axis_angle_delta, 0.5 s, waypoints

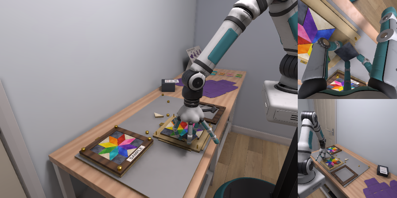R 437 314 73, 0 1 -100, 34 94 0, 56, tips 0 -35 147, 106 -34 135, 21 29 146, -21 30 147, -106 -35 135. Base. Camera 296 937 520, 43 -81 -40, -89 -46 -3

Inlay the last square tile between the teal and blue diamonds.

position: -0.3 -1.3 -1.1; rotation: -0.02 0.01 1.00 14.3; gripper: 4.2; thumb: 0.0 0.3 -0.1; index: 0.0 -0.1 -0.1; middle: -0.1 -0.2 -0.1; ring: 0.1 -0.1 -0.1; little: 0.0 0.0 0.0
base: -0.1 0.0 0.0
